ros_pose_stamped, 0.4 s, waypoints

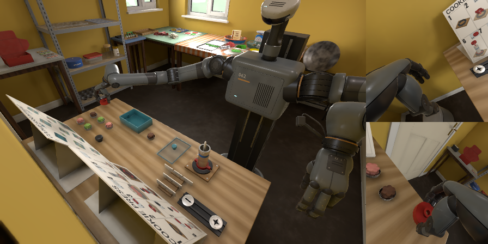R 499 -769 59, 0 1 -100, 39 -92 -1, 50, tips 16 12 124, 26 78 125, 6 79 124, -13 40 60. L 500 316 223, 6 1 -100, -98 -21 -6, 60, tips 17 -8 124, 27 -85 124, 6 -84 125, -13 -40 67. Base. Camera 893 229 647, -60 -51 -62, -66 75 2
right_pose: {position: {x: 0.4985, y: -0.7688, z: 0.0594}, orientation: {x: -0.980, y: -0.200, z: 0.000, w: 0.005}}
right_gripper: {position: 0.0496}
right_thumb: {thumb_x: 0.0162, thumb_y: 0.0123, thumb_z: 0.1236}
right_index: {index_x: 0.0264, index_y: 0.0777, index_z: 0.1246}
right_middle: {middle_x: 0.0056, middle_y: 0.0790, middle_z: 0.1244}
right_ring: {ring_x: -0.0132, ring_y: 0.0401, ring_z: 0.0603}
left_pose: {position: {x: 0.5003, y: 0.3164, z: 0.2231}, orientation: {x: -0.777, y: 0.628, z: -0.020, w: 0.023}}
left_gripper: {position: 0.0597}
left_thumb: {thumb_x: 0.0168, thumb_y: -0.0084, thumb_z: 0.1236}
left_index: {index_x: 0.0270, index_y: -0.0848, index_z: 0.1245}
left_middle: {middle_x: 0.0056, middle_y: -0.0844, middle_z: 0.1247}
left_ring: {ring_x: -0.0131, ring_y: -0.0404, ring_z: 0.0667}
base: {forward: 0.0000, left: 0.0000, turn_left: 0.000}

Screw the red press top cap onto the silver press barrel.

right_pose: {position: {x: 0.4985, y: -0.7690, z: 0.0750}, orientation: {x: -0.980, y: -0.200, z: -0.001, w: 0.006}}
right_gripper: {position: 0.0350}
right_thumb: {thumb_x: 0.0178, thumb_y: 0.0331, thumb_z: 0.1205}
right_index: {index_x: 0.0254, index_y: 0.0673, index_z: 0.1235}
right_middle: {middle_x: 0.0056, middle_y: 0.0673, middle_z: 0.1215}
right_ring: {ring_x: -0.0132, ring_y: 0.0411, ring_z: 0.0577}
left_pose: {position: {x: 0.5002, y: 0.3164, z: 0.2231}, orientation: {x: -0.777, y: 0.628, z: -0.020, w: 0.023}}
left_gripper: {position: 0.0601}
left_thumb: {thumb_x: 0.0167, thumb_y: -0.0085, thumb_z: 0.1236}
left_index: {index_x: 0.0272, index_y: -0.0849, index_z: 0.1248}
left_middle: {middle_x: 0.0056, middle_y: -0.0846, middle_z: 0.1247}
left_ring: {ring_x: -0.0132, ring_y: -0.0404, ring_z: 0.0668}
